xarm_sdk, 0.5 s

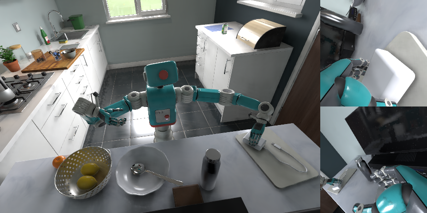R 330 -179 698, -28 93 -24, 96 25 -16, 44, tips 10 4 82, 14 58 83, 3 58 83, -9 58 80, -18 57 73. L 349 433 441, 24 8 -97, -54 84 -7, 63, tips 11 2 82, 13 -72 80, 3 -71 82, -9 -71 80, -18 -68 68. Camera 858 -57 1129, -79 5 -62, 12 99 -7
right.set_servo_cartesian([330.5, -179.4, 698.2, -146.4, -73.4, 72.0])
right.set_gripper_position(588)
right.move_thumb(9.9, 4.2, 82.0)
right.move_index(13.6, 58.0, 82.7)
right.move_middle(2.8, 57.8, 82.7)
right.move_ring(-8.7, 58.4, 80.3)
right.move_little(-18.0, 57.1, 72.6)
left.set_servo_cartesian([349.0, 432.7, 441.4, -176.1, 14.0, -146.0])
left.set_gripper_position(850)
left.move_thumb(10.7, 2.4, 81.9)
left.move_index(13.2, -71.6, 79.9)
left.move_middle(2.6, -70.9, 81.7)
left.move_ring(-8.7, -70.6, 80.2)
left.move_little(-18.2, -67.6, 68.2)

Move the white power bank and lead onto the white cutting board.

right.set_servo_cartesian([330.5, -179.5, 698.2, -146.3, -73.4, 71.9])
right.set_gripper_position(586)
right.move_thumb(9.8, 4.1, 82.1)
right.move_middle(2.1, 57.7, 82.5)
right.move_ring(-8.7, 58.6, 80.3)
right.move_little(-18.3, 59.0, 71.7)
left.set_servo_cartesian([349.2, 432.3, 441.2, -176.2, 14.1, -146.1])
left.move_thumb(10.5, 13.4, 79.4)
left.move_index(12.9, -82.2, 73.4)
left.move_middle(2.9, -80.7, 75.3)
left.move_ring(-8.4, -78.5, 75.1)
left.move_little(-18.2, -77.0, 61.0)
